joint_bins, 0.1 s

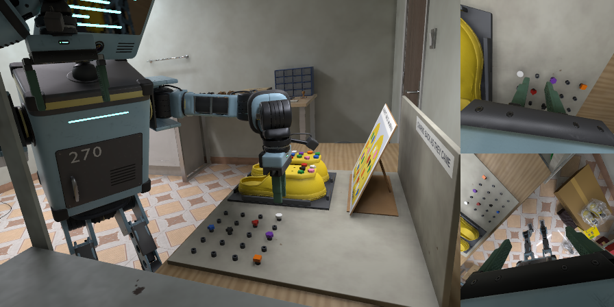R joints 139 26 -72 95 -63 114 -101, 419 -107 407, 0 0 -100, 0 -100 0, 110. L joints 106 40 -79 78 -98 93 -114, 593 283 112, 1 0 -100, 48 -88 1, 32. Torso joints 425. Base. Camera 1091 -239 440, -77 58 -28, 62 78 -10

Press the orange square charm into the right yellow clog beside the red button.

128 128 128 128 128 128 128 255 127 115 127 117 126 126 130 74 128 128 128 128
